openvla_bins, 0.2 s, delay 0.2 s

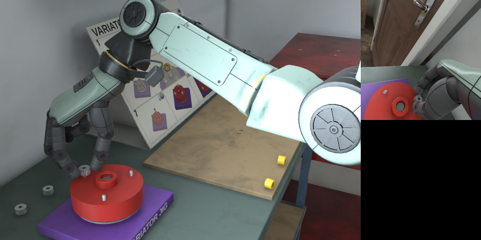R -164 75 723, 1 90 43, -96 12 -24, 17, tips 19 38 148, 32 73 150, 8 75 150, -14 51 68. Camera 1278, 0 -90 -43

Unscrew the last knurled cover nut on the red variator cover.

128 128 128 128 174 152 46 128 128 128 127 129 128 128 128 128 128 127 132
